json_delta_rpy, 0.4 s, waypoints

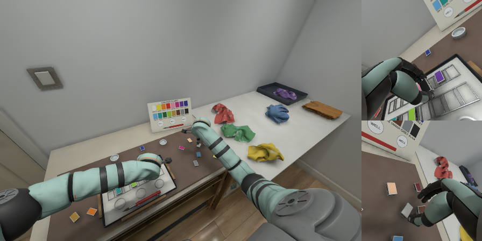R 501 -414 79, 0 0 -100, 61 -79 0, 37, tips 12 14 105, 18 64 105, 4 64 105. L 479 -96 73, 9 -8 -99, -98 -20 -7, 27, tips 13 -19 104, 18 -59 105, 3 -59 105. Base. Camera 114 -46 627, 67 -41 -62, -49 -87 4

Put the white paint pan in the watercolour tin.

{"right": {"position": {"x": 0.2, "y": -6.4, "z": -0.5}, "rotation": {"roll": -0.3, "pitch": 0.1, "yaw": -1.0}, "grip": 0.45, "thumb": {"thumb_x": 0.1, "thumb_y": 0.5, "thumb_z": 0.1}, "index": {"index_x": 0.0, "index_y": -0.5, "index_z": 0.0}, "middle": {"middle_x": 0.0, "middle_y": -0.3, "middle_z": 0.0}}, "left": {"position": {"x": -24.0, "y": -58.8, "z": -19.3}, "rotation": {"roll": -1.4, "pitch": -1.5, "yaw": -10.7}, "grip": 0.15, "thumb": {"thumb_x": 0.1, "thumb_y": -7.2, "thumb_z": -1.0}, "index": {"index_x": -0.2, "index_y": 4.2, "index_z": -1.0}, "middle": {"middle_x": 0.0, "middle_y": 3.2, "middle_z": -1.0}}}
